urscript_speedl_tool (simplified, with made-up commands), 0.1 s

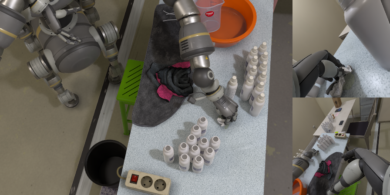R -295 886 686, 80 55 25, -4 46 -89, 81, tips 13 -10 103, 18 89 104, 3 90 105, -11 90 102, -24 88 86. L 183 1221 477, 16 97 -15, -68 22 70, 0, tips 11 -39 105, 20 -42 106, 2 -41 106, -11 -38 102, -23 -40 92. Camera 1234, -8 90 43, 100 9 0

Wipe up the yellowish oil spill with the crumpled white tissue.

right: speedl(in_tool([0.000, 0.000, 0.000, 0.00, 0.00, 0.00]), a=5)
right: rq_move(0)
right: set_thumb([0.000, 0.000, 0.000])
right: set_index([0.000, 0.000, 0.000])
right: set_middle([0.000, 0.000, 0.000])
right: set_ring([0.000, 0.000, 0.000])
right: set_little([0.000, 0.000, 0.000])
left: speedl(in_tool([0.014, 0.054, -0.012, 0.00, 0.00, 0.00]), a=5)
left: rq_move(255)
left: set_thumb([0.000, 0.000, 0.000])
left: set_index([0.000, 0.000, 0.000])
left: set_middle([0.000, 0.000, 0.000])
left: set_ring([0.000, 0.000, 0.000])
left: set_little([0.000, 0.000, 0.000])
